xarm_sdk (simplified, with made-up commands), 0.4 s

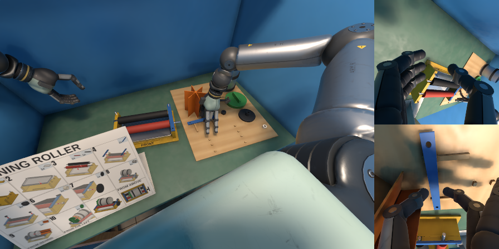R 480 -313 865, 3 22 -97, -99 16 0, 24, tips 0 -23 144, 23 100 132, 0 19 146, -23 99 133. L 758 188 1010, 17 -51 -85, 27 -80 53, 38, tips 0 29 145, 23 -27 147, 0 -27 147, -23 -27 146. Base. Head -27 54. Camera 121 -34 1414, 53 -27 -81, -45 -89 0
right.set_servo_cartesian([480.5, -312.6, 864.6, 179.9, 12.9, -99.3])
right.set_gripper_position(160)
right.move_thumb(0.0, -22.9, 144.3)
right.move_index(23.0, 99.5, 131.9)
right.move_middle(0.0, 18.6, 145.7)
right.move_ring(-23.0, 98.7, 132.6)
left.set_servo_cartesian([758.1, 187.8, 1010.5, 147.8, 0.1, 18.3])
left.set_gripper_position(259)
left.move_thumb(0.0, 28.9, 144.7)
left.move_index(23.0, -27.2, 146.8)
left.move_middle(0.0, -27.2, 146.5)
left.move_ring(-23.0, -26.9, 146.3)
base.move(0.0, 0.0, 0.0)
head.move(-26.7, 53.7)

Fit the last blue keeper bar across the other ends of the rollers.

right.set_servo_cartesian([481.2, -312.3, 846.6, 180.0, 13.0, -99.3])
right.set_gripper_position(194)
right.move_thumb(0.0, -24.0, 144.6)
right.move_index(23.0, 102.9, 128.8)
right.move_middle(0.0, 22.8, 146.3)
right.move_ring(-23.0, 103.0, 129.2)
left.set_servo_cartesian([758.2, 187.5, 1010.3, 147.7, 0.1, 18.3])
left.set_gripper_position(261)
left.move_thumb(0.0, 29.4, 144.3)
left.move_index(23.0, -27.1, 146.8)
left.move_middle(0.0, -27.3, 146.4)
left.move_ring(-23.0, -26.9, 146.1)
base.move(0.0, -0.1, 0.0)
